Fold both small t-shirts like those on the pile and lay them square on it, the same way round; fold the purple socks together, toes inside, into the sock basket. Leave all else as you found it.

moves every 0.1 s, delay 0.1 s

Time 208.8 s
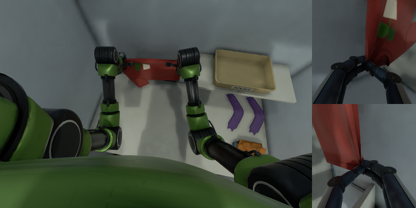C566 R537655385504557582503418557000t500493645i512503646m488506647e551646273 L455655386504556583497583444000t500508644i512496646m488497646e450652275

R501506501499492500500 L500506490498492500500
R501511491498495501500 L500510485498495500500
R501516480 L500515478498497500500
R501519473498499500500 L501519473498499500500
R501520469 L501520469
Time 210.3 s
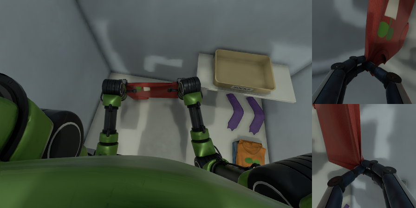C566 R538680358498561579499421561000t500493645i512503646m488506647e557654244 L455679357498561579502579439000t500508644i512496646m488497646e448652240

R501528470499500500500 L501528469
R501528470 L501528469498500500500
R501528470499500500500 L500528469
R501528470498500500500 L500528470499500500500
R501528470 L500528470499500500500
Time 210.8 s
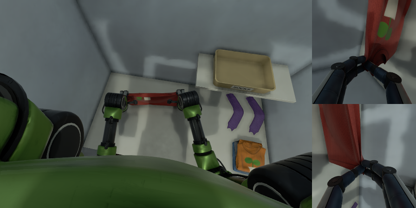C566 R538691347498563578499422562000t500493645i512503646m488506647e560654231 L455691345498563578502578437000t500508644i512496646m488497646e446648227

R501528470 L501528471
R501528471499500500500 L501528471498500500500
R501527472499500500500 L501527472
R501527472 L500527472
R501527473499500500500 L500527473499500500500
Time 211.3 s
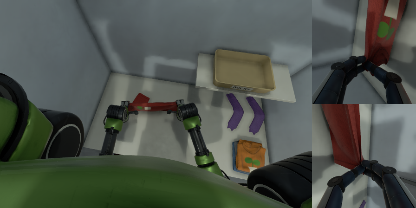C566 R538703336498564577499423564000t500493645i512503646m488506647e563652221 L456702334498564577502577436000t500508644i512496646m488497646e444644217

R501526474499500500500 L500527474
R501526475499500500500 L501526474499500500500
R501526475 L501525475
R501525476499500500500 L501524476
R501524477 L500524477499500500500
